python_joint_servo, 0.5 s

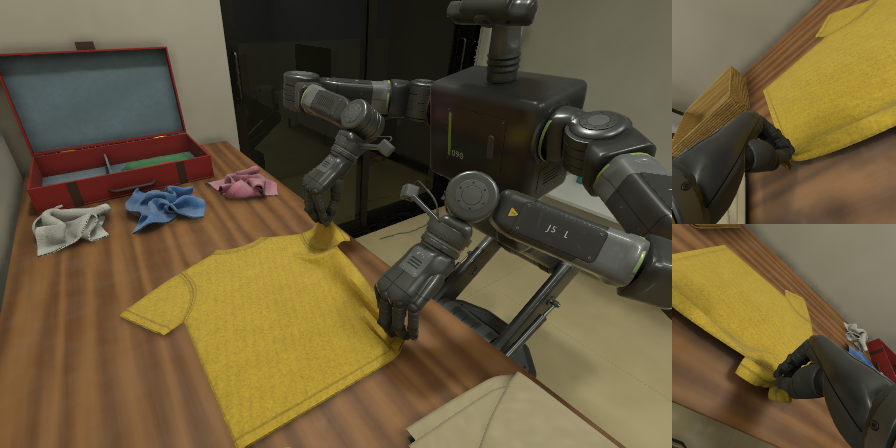R joints 106 37 -93 127 -123 88 -88, 461 -83 76, 0 0 -100, 100 0 0, 0, tips 14 41 125, 22 51 126, 5 52 125, -12 47 122, -27 49 109. L joints 77 55 -64 120 49 -83 60, 517 214 48, 0 0 -100, -100 0 0, 0, tips 14 -47 124, 23 -51 126, 4 -53 127, -12 -47 122, -27 -49 109. Torso joints 169. Base. Camera 823 513 471, -47 -72 -51, -84 55 0
right.servo_j([1.852, 0.638, -1.625, 2.217, -2.155, 1.535, -1.539])
right.gripper.move(0.000)
right.move_thumb(0.014, 0.041, 0.125)
right.move_index(0.022, 0.051, 0.126)
right.move_middle(0.005, 0.052, 0.125)
right.move_ring(-0.012, 0.047, 0.122)
right.move_little(-0.027, 0.049, 0.109)
left.servo_j([1.341, 0.956, -1.117, 2.101, 0.860, -1.457, 1.049])
left.gripper.move(0.000)
left.move_thumb(0.014, -0.047, 0.124)
left.move_index(0.023, -0.051, 0.126)
left.move_middle(0.004, -0.053, 0.127)
left.move_ring(-0.012, -0.047, 0.122)
left.move_little(-0.027, -0.049, 0.109)
torso.move(0.169)
base.move(0.000, 0.000, 0.000)

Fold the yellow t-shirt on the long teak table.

right.servo_j([1.870, 0.630, -1.598, 2.128, -2.073, 1.513, -1.622])
right.move_thumb(0.020, 0.080, 0.104)
right.move_index(0.018, 0.030, 0.115)
right.move_middle(0.005, 0.041, 0.120)
right.move_little(-0.027, 0.050, 0.109)
left.servo_j([1.369, 0.927, -1.112, 2.042, 0.917, -1.485, 1.008])
left.move_thumb(0.020, -0.081, 0.105)
left.move_index(0.019, -0.031, 0.116)
left.move_middle(0.005, -0.040, 0.120)
